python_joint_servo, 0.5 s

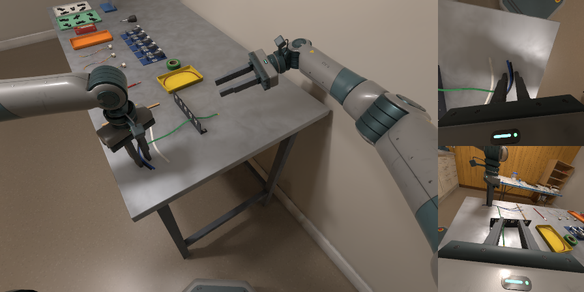R joints 70 18 -69 48 -41 80 -96, 713 20 121, -28 92 -29, 94 32 11, 41. L joints 79 51 -89 123 80 -87 124, 500 244 13, 0 0 -100, -79 61 0, 20. Torso joints 657. Camera 132 4 556, 62 2 -79, 4 -100 0
right.servo_j([1.230, 0.313, -1.203, 0.838, -0.708, 1.390, -1.672])
right.gripper.move(0.041)
left.servo_j([1.380, 0.895, -1.562, 2.143, 1.389, -1.513, 2.171])
left.gripper.move(0.020)
torso.move(0.657)

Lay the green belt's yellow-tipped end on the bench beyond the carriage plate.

left.servo_j([1.441, 0.901, -1.520, 2.161, 1.472, -1.568, 2.176])
left.gripper.move(0.038)
